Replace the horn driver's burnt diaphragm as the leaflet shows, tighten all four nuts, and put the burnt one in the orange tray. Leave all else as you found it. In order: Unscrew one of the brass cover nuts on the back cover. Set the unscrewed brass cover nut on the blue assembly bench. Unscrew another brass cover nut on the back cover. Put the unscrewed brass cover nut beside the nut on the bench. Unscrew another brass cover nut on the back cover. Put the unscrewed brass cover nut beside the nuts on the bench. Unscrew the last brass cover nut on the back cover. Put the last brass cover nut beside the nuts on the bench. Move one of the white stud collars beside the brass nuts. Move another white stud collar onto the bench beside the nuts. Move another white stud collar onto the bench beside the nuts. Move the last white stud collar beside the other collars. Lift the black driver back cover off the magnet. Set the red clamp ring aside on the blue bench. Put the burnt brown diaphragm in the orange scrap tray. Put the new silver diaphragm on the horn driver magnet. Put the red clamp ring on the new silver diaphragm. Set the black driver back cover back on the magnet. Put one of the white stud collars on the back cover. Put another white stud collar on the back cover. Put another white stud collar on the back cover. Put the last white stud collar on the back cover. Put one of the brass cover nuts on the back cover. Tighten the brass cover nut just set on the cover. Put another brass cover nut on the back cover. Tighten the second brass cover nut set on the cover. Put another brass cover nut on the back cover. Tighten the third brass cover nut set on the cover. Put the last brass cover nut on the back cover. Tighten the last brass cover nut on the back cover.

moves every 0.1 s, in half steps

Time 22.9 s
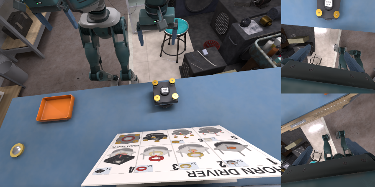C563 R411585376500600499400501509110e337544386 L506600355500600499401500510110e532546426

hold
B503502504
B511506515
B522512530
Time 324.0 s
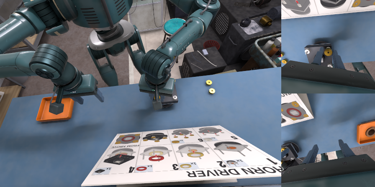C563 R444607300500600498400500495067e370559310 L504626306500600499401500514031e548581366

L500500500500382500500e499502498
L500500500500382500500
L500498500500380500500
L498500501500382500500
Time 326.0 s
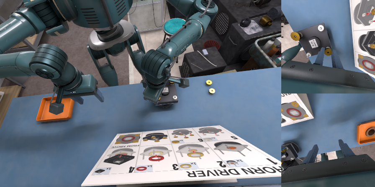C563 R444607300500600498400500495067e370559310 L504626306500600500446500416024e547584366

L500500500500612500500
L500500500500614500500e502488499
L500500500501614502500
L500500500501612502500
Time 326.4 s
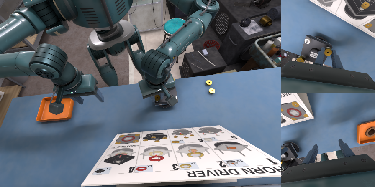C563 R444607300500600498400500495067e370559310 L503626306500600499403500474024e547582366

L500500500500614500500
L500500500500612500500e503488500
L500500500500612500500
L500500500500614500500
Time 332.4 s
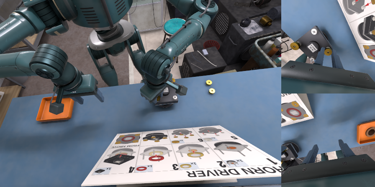C563 R444607300500600498400500495067e370559310 L504626306500600500430500428024e547583366

L500502500501614502500
L500502500501614502500
L500502500500614500500
L500502500498612501500
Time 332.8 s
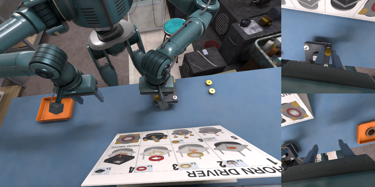C563 R444607300500600498400500495067e370559310 L503626306500600500401500516024e547581366

L500502500501612502500e505488503
L500502500501612502500
L500502500500614500500
L500502500500614500500
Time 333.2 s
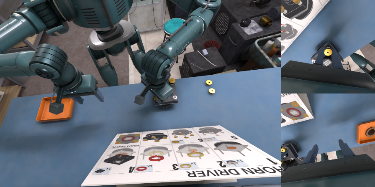C563 R444607300500600498400500495067e370560310 L503626306500600500446500584024e548580366

L500502500500612500500
L500502500500614500500
L500502500501612502500e501492502
L500502500501614502500
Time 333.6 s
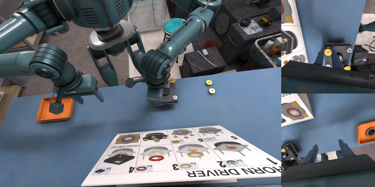C563 R445607300500600498400500495067e370559310 L503626306500600500527501596024e548579366

L500502500500612500500
L500502500500614500500
L500502500500614500500
L500502500500614500500e503490500
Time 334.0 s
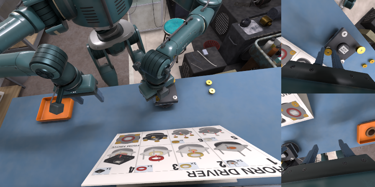C563 R444607300500600498400500495067e370559310 L503626306500600500590500543024e548578366

L500502500500612500500
L500502500500610500500
L500502500500576500500
L500502500500530500500
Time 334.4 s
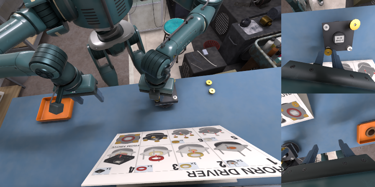C563 R444607300500600498400500495067e370560310 L503626306500600499596500471024e548577366

hold
hold
L500502500500500500510
L500502500500500500507
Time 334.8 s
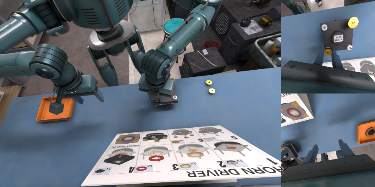C563 R444607300500600498400500495067e370560310 L503626307500600500595500468029e548577366

hold
hold
L502498499500480500500
L502498499500436500500
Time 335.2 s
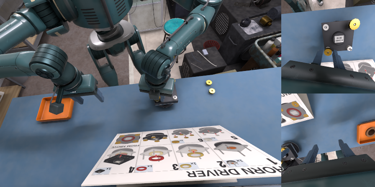C563 R444607300500600498400500495067e370560310 L504626306500600500597500474031e548577366

L500500500500398500500e500498500
L498500501500384500500
L500500500500380500500
L500500500500380500500
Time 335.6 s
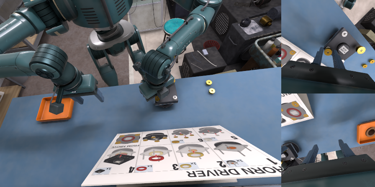C563 R444607300500600498400500495067e370559310 L504626306500600500579501562031e548578366

L500500500500382500500
L500500500500382500500e499500498
L500500500500382500500
L500500500500382500500
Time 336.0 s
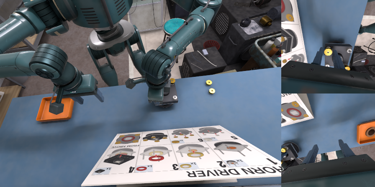C563 R444607300500600498400500495067e370559310 L504626306499600499503501600031e548578367

L500500500502380499500
L500500500502382499500
L500500500500380500500e500502500
L497500500500382500500
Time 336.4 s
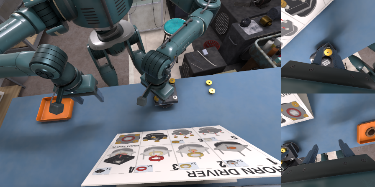C563 R444607300500600498400500495067e370559310 L504626306500600500424500565031e548580366

L500500500500382500500
L500502500500382500500
L500500500500382500500e500502500
L498500501500380500500
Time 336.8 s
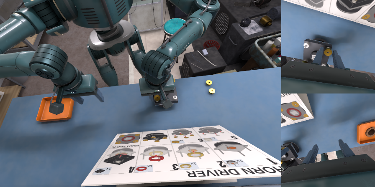C563 R444607300500600498400500495067e370559310 L503626306499600500402499482031e548582366

L500500500500382500500
L500500500500382500500
L500500500502382499500
L500500500500382500500e497508500
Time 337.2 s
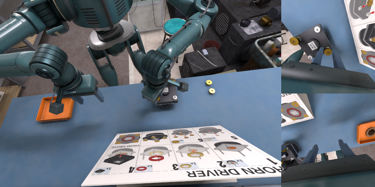C563 R444607300500600498400500495067e370559310 L503626306500600500452500412031e547584366

L500500500500382500500
L500500500500382500500
L500500500500392500500e497510500
L500500500500420500500
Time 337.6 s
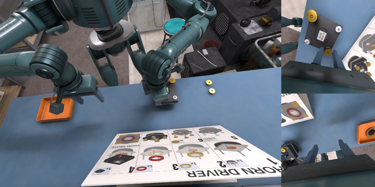C563 R444607300500600498400500495067e370559310 L503626306499600500531500405031e546586366

L500500500500450500484
L500500500500478500500
L500500500
hold
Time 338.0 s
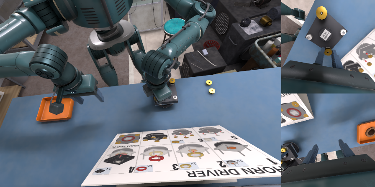C563 R444607300500600498400500495067e370559310 L503626306499600500545500411024e546587366

L500500500500518500500
L500500500500560500500
L500500500500596500500e504482499
L500500500500612500500
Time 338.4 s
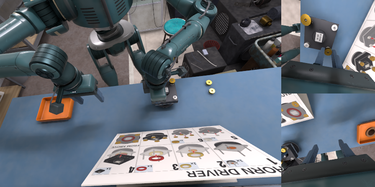C563 R445607300500600498400500495067e370559310 L503626306499600500496500400024e547585366

L500500500500614500500
L500500500500614500500
L500500500500612500500
L500500500500612500500
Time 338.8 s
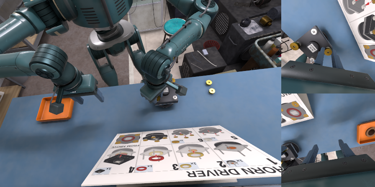C563 R444607300500600498400500495067e370559310 L503626306500600500423500437024e547583366

L500500500500614500500e504490502
L500500500500614500500
L500500500500614500500
L500500500501614502500e504488502
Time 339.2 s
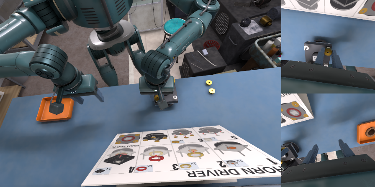C563 R444607300500600498400500495067e370559310 L503626306500600500401500517024e548582366

L500500500501612502500
L500500500501612502500
L500500500501614502500
L500500500501612502500
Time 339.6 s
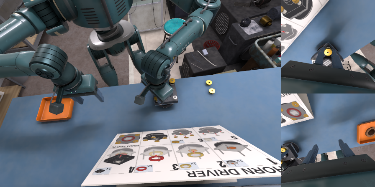C563 R444607300500600498400500495067e370559310 L504626306500600500438500579024e548580366

L500500500501612502500e501492502
L500500500501614502500
L500500500500614500500
L500500500500614500500
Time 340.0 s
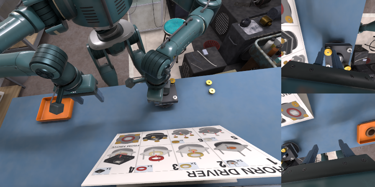C563 R445607300500600498400500495067e370559310 L504626306500600500518500598024e548579366

L500500500500612500500
L500500500501612502500e502488499
L500500500501614502500
L500500500500614500500
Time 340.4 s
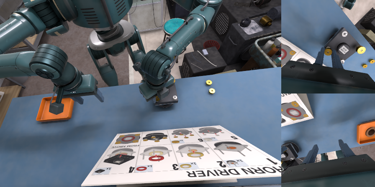C563 R444607300500600498400500495067e370560310 L503626306500600500590500543024e548577366

L500500500500614500500
L500500500500614500500
L500500500500594500500
L500500500500552500500
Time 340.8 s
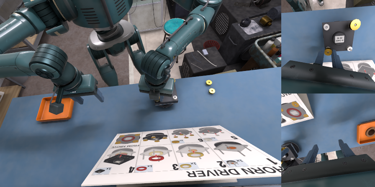C563 R444607300500600498400500495067e370559310 L503626306500600500596500471024e548577366

hold
L500500500500502500500
hold
L500500500500500500510
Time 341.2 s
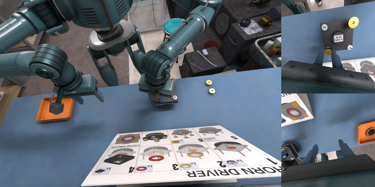C563 R444607300500600498400500495067e370559310 L503626306500600500595500469025e548577366

L500500500500500500507
hold
hold
L500500500500482500500e500496500
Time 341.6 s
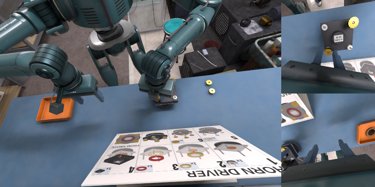C563 R444607300500600498400500495067e370559310 L503626306500600500595500470031e548577366

L500500500500440500500
L500500500500402500500
L500502500500388500500e501504502
L500500500500386500500
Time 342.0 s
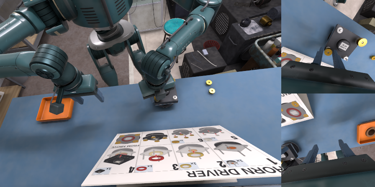C563 R444607300500600498400500495067e370559310 L503626306500600500596500529031e548578366

L500500500500388500500
L500500500500386500500e500502500
L500500500499388498500
L500498500499386498500
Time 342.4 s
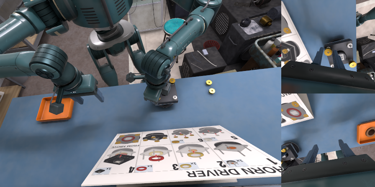C563 R444607300500600498400500495067e370559310 L503626306500600499532501595031e548578366

L500500500500388500500
L500500500501386502500e499500498
L500502500502388499500
L500500500502386499500
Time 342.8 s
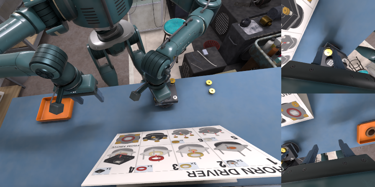C563 R444607300500600498400500495067e370559310 L503626306500600500450500587031e548579366

L500500500500388500500
L500500500500386500500
L500500500500388500500e500502500
L498500501500388500500
